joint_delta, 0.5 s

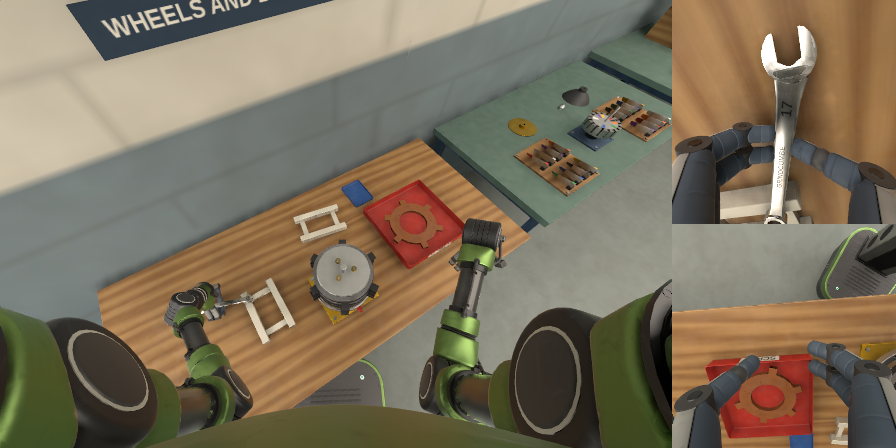R joints 23 -4 109 -23 -73 -144, 442 -419 1024, 0 0 -100, -51 86 0, 52, tips 0 -35 145, 12 34 146, -12 34 147. L joints 42 -5 73 39 -45 126, 379 408 807, 0 -14 -99, 99 14 -2, 12, tips 0 14 128, 12 -15 130, -12 -15 130. Torso joints 827. Base. Camera 101 -2 1817, 52 -2 -85, -3 -100 0

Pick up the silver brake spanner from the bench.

R500500500500500500501t500500500i500501501m500500500 L499486547481475529489t500485490i500513493m500512494 B500500500
